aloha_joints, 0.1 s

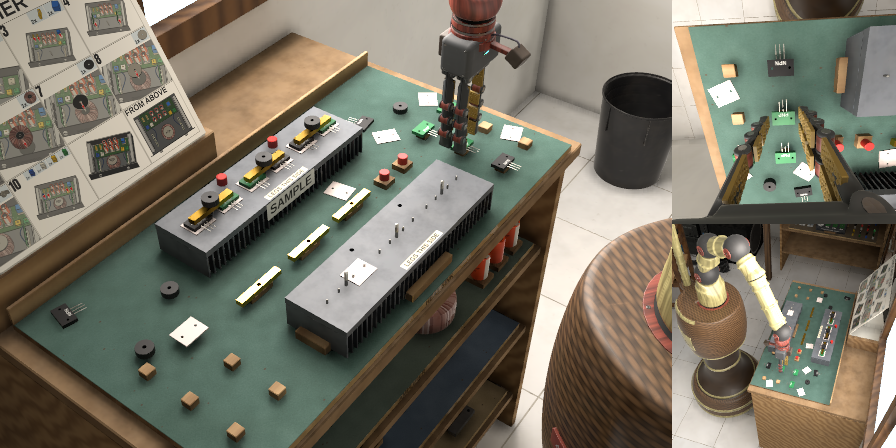R joints 82 21 33 92 0 34 -28, 109 -547 58, 0 0 -100, 81 58 0, 43. Torso joints 221. Base. Camera 616 502 890, -20 -72 -67, -96 28 -2
[1.430, 0.365, 0.584, 1.605, 0.007, 0.587, -0.485, 0.33, 0.221, 0.000, 0.000, 0.000]

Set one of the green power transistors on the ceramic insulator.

[1.432, 0.373, 0.588, 1.603, 0.006, 0.579, -0.494, 0.33, 0.221, 0.000, 0.000, 0.000]
